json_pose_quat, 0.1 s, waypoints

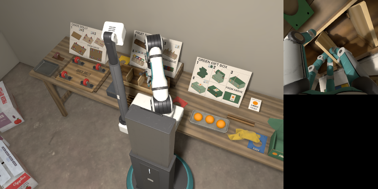R 499 269 120, 2 -3 -100, 100 -4 2, 49, tips 0 -70 147, 8 -4 147, 10 10 149, -10 10 149, -11 -4 148. Base. Camera -729 -339 1653, 54 32 -78, 44 -90 -7
{"arm": {"position": [0.499, 0.269, 0.120], "rotation": [0.017, 0.723, 0.691, -0.004], "gripper": 0.049, "thumb": [0.000, -0.070, 0.147], "index": [0.008, -0.004, 0.147], "middle": [0.010, 0.010, 0.149], "ring": [-0.010, 0.010, 0.149], "little": [-0.011, -0.004, 0.148]}, "base": [0.000, 0.000, 0.000]}

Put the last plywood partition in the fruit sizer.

{"arm": {"position": [0.500, 0.269, 0.108], "rotation": [0.015, 0.723, 0.691, -0.006], "gripper": 0.035, "index": [-0.006, 0.000, 0.139], "middle": [0.004, 0.006, 0.146], "ring": [-0.002, 0.004, 0.145], "little": [0.000, 0.000, 0.142]}}
